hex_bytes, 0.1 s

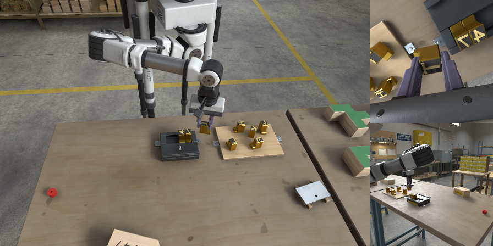R 91 646 582, 0 100 -1, -99 0 17, 28. Base. Camera 1623, 2 74 67, 100 -3 0

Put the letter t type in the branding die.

8328A08018077FC9EDFFF800800800
